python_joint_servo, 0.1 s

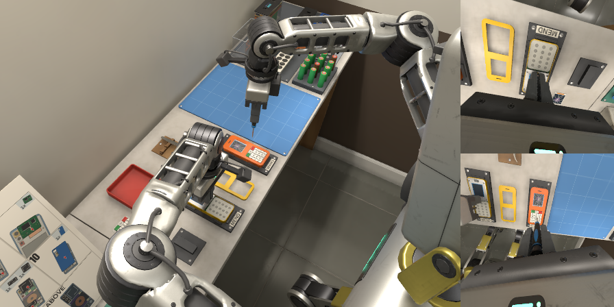R joints 117 37 -107 89 -69 90 17, 478 -181 167, 0 0 -100, 53 -85 0, 16. L joints 105 11 -111 84 107 -74 78, 460 10 44, 0 0 -100, -18 98 0, 3. Torso joints 304. Base. Camera 160 307 759, 38 -48 -79, -76 -65 3
right.servo_j([2.046, 0.643, -1.870, 1.551, -1.197, 1.578, 0.298])
right.gripper.move(0.016)
left.servo_j([1.831, 0.193, -1.942, 1.469, 1.866, -1.288, 1.365])
left.gripper.move(0.003)
torso.move(0.304)
base.move(0.000, 0.000, 0.000)

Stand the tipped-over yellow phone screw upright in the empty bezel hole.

right.gripper.move(0.000)
left.servo_j([1.816, 0.211, -1.934, 1.385, 1.870, -1.317, 1.271])
left.gripper.move(0.005)
